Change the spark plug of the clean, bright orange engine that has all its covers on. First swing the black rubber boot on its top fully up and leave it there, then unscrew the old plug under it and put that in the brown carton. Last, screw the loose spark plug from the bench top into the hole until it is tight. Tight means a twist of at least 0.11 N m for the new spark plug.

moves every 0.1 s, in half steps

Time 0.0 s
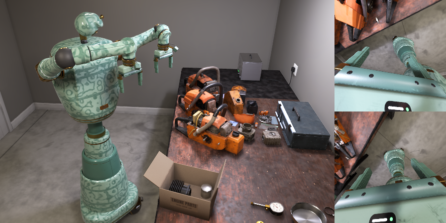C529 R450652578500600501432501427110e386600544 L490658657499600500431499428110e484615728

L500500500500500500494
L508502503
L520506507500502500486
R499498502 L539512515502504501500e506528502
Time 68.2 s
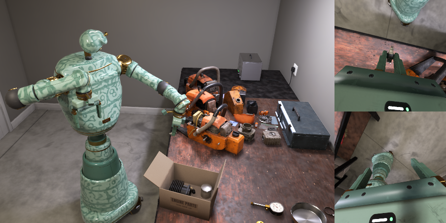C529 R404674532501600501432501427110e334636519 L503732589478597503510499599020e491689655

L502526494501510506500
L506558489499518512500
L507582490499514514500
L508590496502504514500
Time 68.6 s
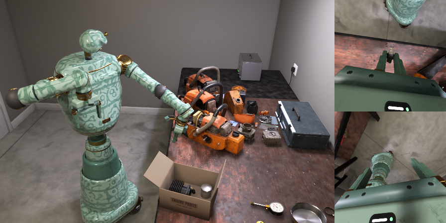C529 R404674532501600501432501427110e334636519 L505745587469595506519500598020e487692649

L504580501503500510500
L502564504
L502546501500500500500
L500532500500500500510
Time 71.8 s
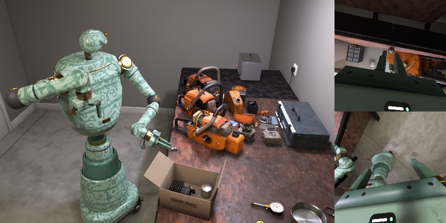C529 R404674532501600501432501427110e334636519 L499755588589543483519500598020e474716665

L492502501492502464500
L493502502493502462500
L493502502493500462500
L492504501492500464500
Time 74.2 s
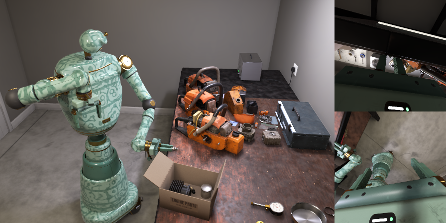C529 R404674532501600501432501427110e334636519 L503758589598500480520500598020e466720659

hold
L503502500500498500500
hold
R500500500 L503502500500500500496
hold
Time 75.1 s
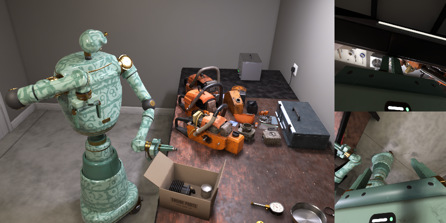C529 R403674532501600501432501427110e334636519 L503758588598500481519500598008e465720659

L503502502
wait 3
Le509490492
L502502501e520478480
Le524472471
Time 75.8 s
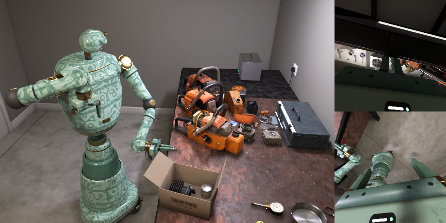C529 R403674532501600501432501427110e334636519 L503758588598500481519500598008e467718657

Le522468467
L503502500e519466464
Le515466464
Le512466461
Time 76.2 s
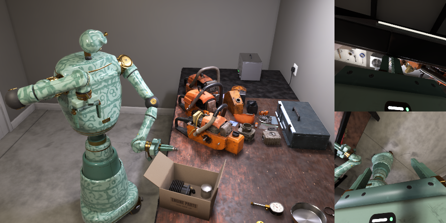C529 R403674532501600501432501427110e334636519 L503759589598500481519500598008e472711650

L504496498e512468467
L503480500e517478490
L504462501499500504500
L507450510495500516500
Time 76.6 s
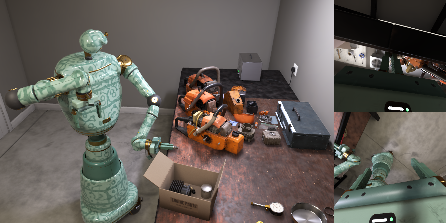C529 R404674532501600501432501427110e334636519 L504755589598502481519500598008e476706647

L510442517492498527500
L513438520492498531500
L514438521492496534500
L513440522492496534500e549444542
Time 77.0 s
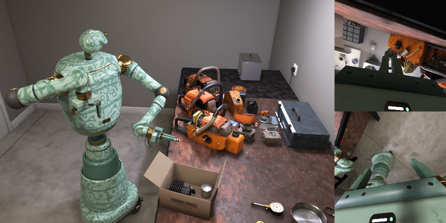C529 R404674532501600501432501427110e334636519 L505744592596520481518509598008e488696657

L513440522491494536500
L513440522492492537500
L513440522493492535500
L514440521493492535500
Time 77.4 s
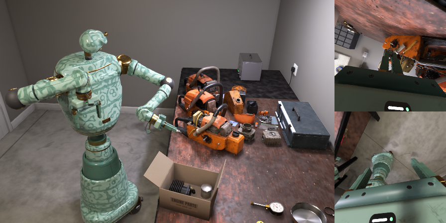C529 R404674532501600501432501427110e334636519 L508731597588544483510518598008e497684667

L513440520493492535500
L512440521493490535500e521446538
L513440522496490535500
L513440522496490535500
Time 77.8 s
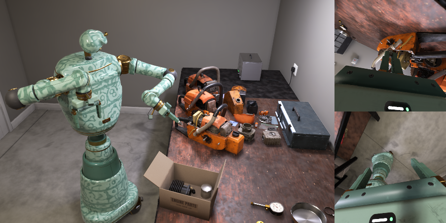C529 R404674532501600501432501427110e334636519 L511716602572567486497524597008e501673676

L512440521496488535500
L512440521496488535500
L513440522498486536500
L513442522499486534500
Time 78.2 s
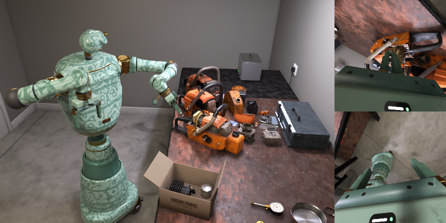C529 R404674532501600501432501427110e334636519 L514703606553584490482523595008e503663682

L512442521499486534500
L512440524499486534500
L515442526502486534500
L517448530502486534500e498456513
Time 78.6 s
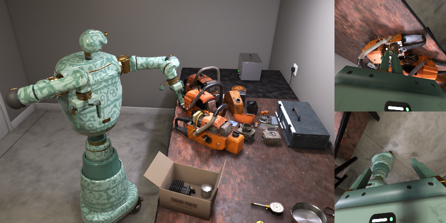C529 R404674532501600501432501427110e334636519 L517690611531595494467517593008e503654685

L519452537502486534500
L523458542503484532500
L527468548504484531500
L529474554505484524500
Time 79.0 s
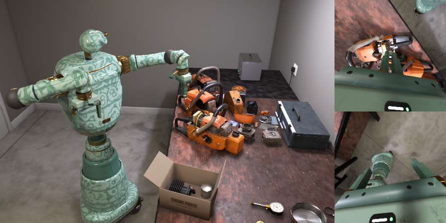C529 R404674532501600501432501427110e334636519 L522681620507600498453505588008e502647689

L535482564504482515500
L542490577501480506500
L548496589500476503500
L553498593500474500500
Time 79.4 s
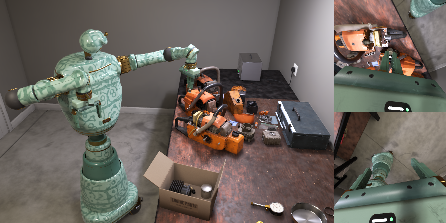C529 R404674532501600501432501427110e334636519 L531679636500600499440500580008e500646698

L553500593501476498500
L553500593501476498500
L552498594500474500500
L550498593500474500500
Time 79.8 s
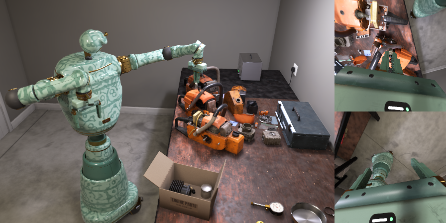C529 R404674532501600501432501427110e334636519 L543679656500600499426500567008e498648708

L551504591503476500500
L549516585503476500500
L540532570501476498500
L523556542501478498500
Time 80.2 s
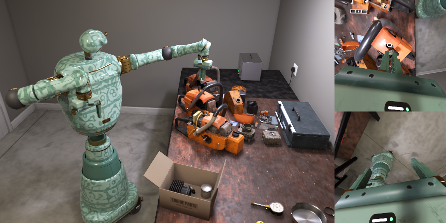C529 R404674532501600501432501427110e334636519 L553682674500600500415500553008e496650713

L508568516501484498500
L502556501
L498536499
L498516499
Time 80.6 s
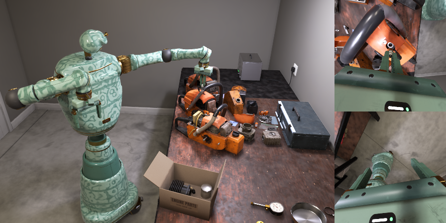C529 R404674532501600501432501427110e334636519 L554694676500600500411500546008e495654715

hold
hold
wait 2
L498498499
L496496499
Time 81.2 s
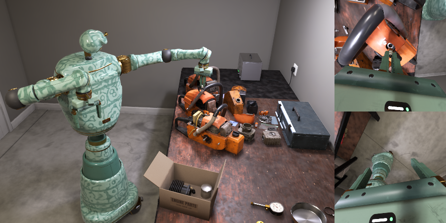C529 R404674532501600501432501427110e334636519 L554695676500600500411500546008e495654715

hold
hold
L500500500
hold
L500510500
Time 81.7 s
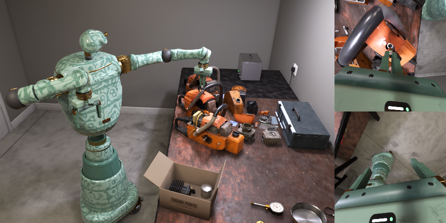C529 R404674532501600501432501427110e334636519 L554695676500600500411500546008e495654716

L499522502
L498530503
L500532503
L500528503
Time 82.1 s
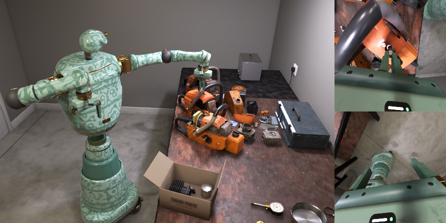C529 R404674532501600501432501427110e334636519 L554701676500600500411500546008e495656716

L499522502
L497518500
L498518499
L500512500500530500500
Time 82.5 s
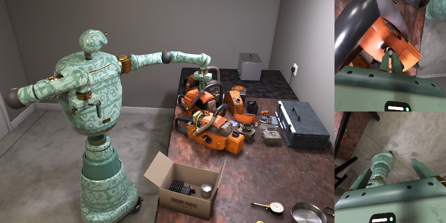C529 R404674532501600501432501427110e334636519 L554706676500600500411500546009e494657717

L500504500499574502500
L500502500500598500500
L500502500502604501500
L498502499500604503500
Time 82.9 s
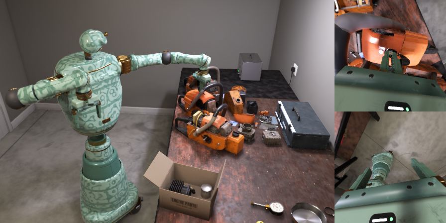C529 R403674532501600501432501427110e334636519 L554706676500600500457500590008e495659717

L498502499500604503500
L498502499502606501500
L498502499502604501500e501498498
L498502499503606502500
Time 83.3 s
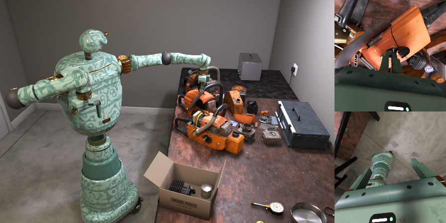C529 R404674532501600501432501427110e334636519 L554706676501600499534501594008e494659717

L498502499503604502500
L498502499503604502500
L498502499503604502500
L498502499503574502500
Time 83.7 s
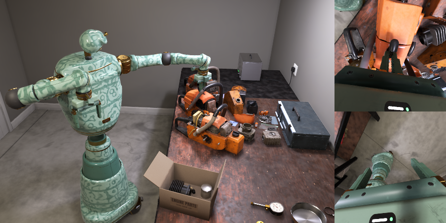C529 R403674532501600501432501427110e334636519 L554706676500600498590500544008e494660717

L498502499503532502500
hold
hold
L498500499504454501510
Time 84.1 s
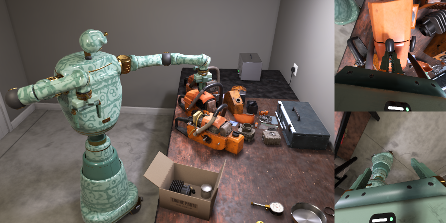C529 R403674532501600501432501427110e334636519 L554706676500600498595500530008e494661717

L498498499503408500505
L500498500502390501500
L499496502500386500500
L498496503501388498500
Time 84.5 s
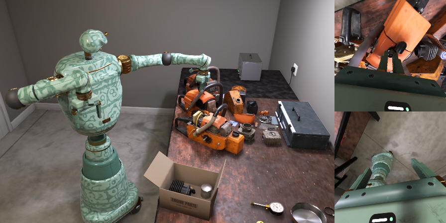C529 R404674532501600501432501427110e334636519 L555706675500600499549501587014e495660716

L496496502501390498500
L497498500500390500500e499490502
L500500500500390500500
L500498500498388499500
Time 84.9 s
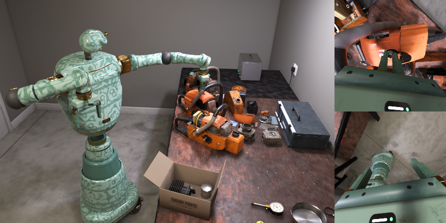C529 R404674532501600501432501427110e334636519 L554706676500600500468500595013e495658716

L499498502498390499500
L499498502501390498500
L500500500501390498500
L498500499498390499500
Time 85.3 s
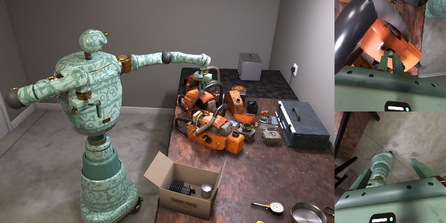C529 R403674532501600501432501427110e334636519 L554706676500600500413500550013e495658717

L499500502498390499500
L499498502500388500500e500490500
L500498500500388500500
L500498500500390497500
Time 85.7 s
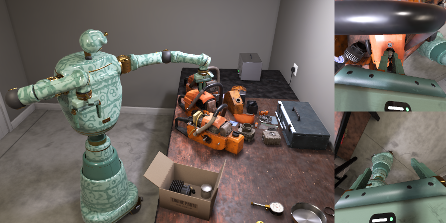C529 R404674532501600501432501427110e334636519 L554706676500600500409500459013e495656717

L499500502501390498500
L499500502500390500500
L498500499498390499500
L497500500500390497500
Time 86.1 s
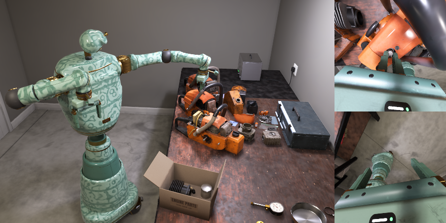C529 R404674532501600501432501427110e334636519 L554706676500600500468500405013e494656717

L499502502500390497500
L500502500498390499500
L500502500498404499487e503488500
L500502500500482500500
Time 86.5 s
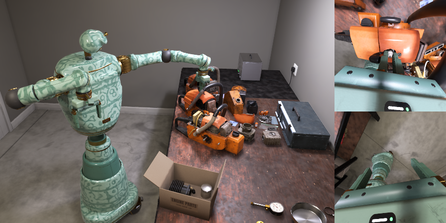C529 R404674532501600501432501427110e334636519 L554707676500600500545500411009e494654717

L500500500500564500500
L500500500500604503500
L500500500500610503500
L498500499502610501500
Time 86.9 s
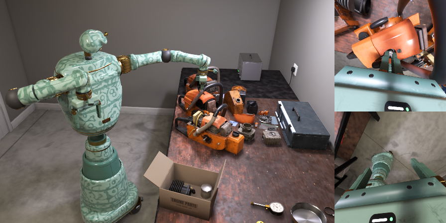C529 R403674532501600501432501427110e334636519 L554707676501600500494500400008e494655717

L498500499502610501500
L498500499502610504500
L498500499503610502500
L498500499503612502500
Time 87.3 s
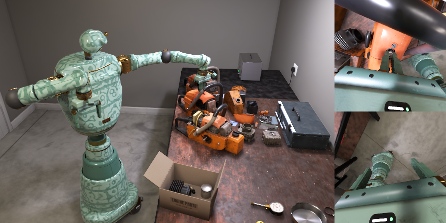C529 R404674532501600501432501427110e334636519 L554707676501600499423500436008e494657718

L498500499503612502500
L498500499503610502500
L498500499504610501500
L498500499504610501500e504496495
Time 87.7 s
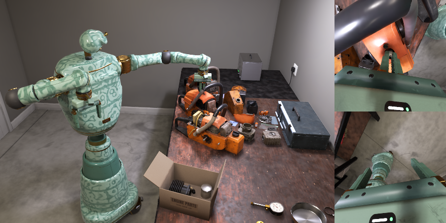C529 R404674532501600501432501427110e334636519 L554707676500600498403501525008e494658718

L498500499504610501500
L498500499504612501500
L498500499504610501500
L498500499503610500500
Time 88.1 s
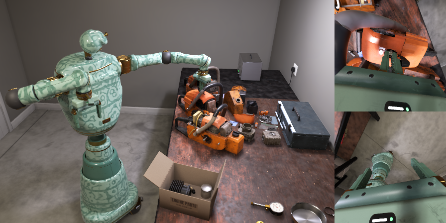C529 R404674532501600501432501427110e334636519 L554707676499600499453501588008e494658717

L498500499503610500500
L498500499503612500500
L497500500503612500500
L497500500503610500500
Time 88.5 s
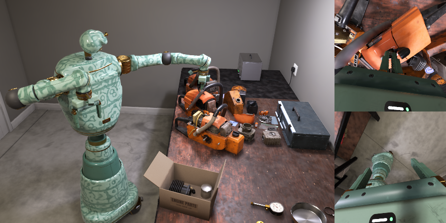C529 R404674532501600501432501427110e334636519 L554707676499600499533501594008e495659717

L497500500503610500500
L497500500503610500500
L497502500503604500500e500500500
L497502500503564500500
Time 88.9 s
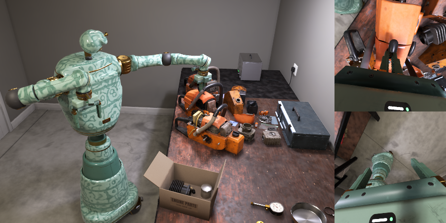C529 R404674532501600501432501427110e334636519 L554707676500600499591501541008e495660717

hold
hold
hold
L497500500501454498510
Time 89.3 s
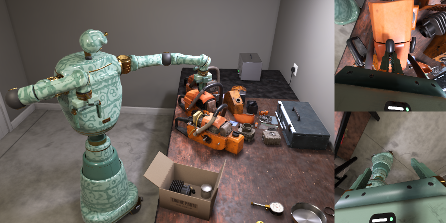C529 R404674532501600501432501427110e334636519 L554707676500600499595501532008e495660717

L497498500501408498505
L497496500501390498500
L499494502501386498500
L500494500501388498500
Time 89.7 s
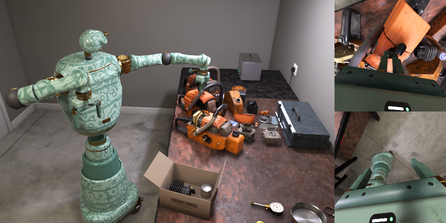C529 R403674532501600501432501427110e334636519 L554706676500600500548500588013e494659717

L500496500501388498500
L500496500498388499500
L499498502498390499500
L499500502501392498500e498490503
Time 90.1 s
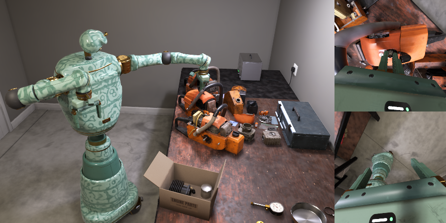C529 R404674532501600501432501427110e334636519 L554706676500600499467500594013e494659717

L500500500501390498500
L500498500498388499500
L500498500498390499500
L499498502501390498500
